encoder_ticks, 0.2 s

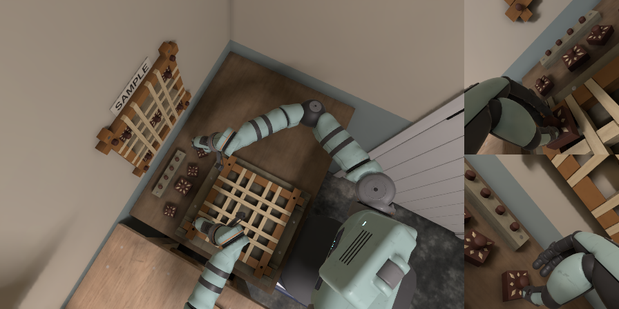R joints 86 52 -63 91 78 -82 79, 654 -142 70, 4 0 -100, 100 9 4, 24, tips 12 21 104, 18 57 105, 3 57 105. L joints 92 52 -69 123 90 -116 135, 508 89 79, 5 0 -100, -99 -14 -5, 12, tips 12 -27 104, 18 -52 105, 3 -50 105. Torso joints 169. Base. Camera 410 89 1091, 13 -25 -96, -88 -48 0
3025,2645,1336,3079,2938,1113,2946,24,12,21,104,18,57,105,3,57,105,3093,2644,1258,3445,3071,724,3586,12,12,-27,104,18,-52,105,3,-50,105,169,0,0,2048

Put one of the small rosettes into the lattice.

3025,2626,1327,3049,2916,1103,2978,24,12,21,104,18,57,105,3,57,105,3093,2644,1258,3445,3072,724,3587,8,13,-29,104,18,-50,105,4,-50,105,169,0,0,2048
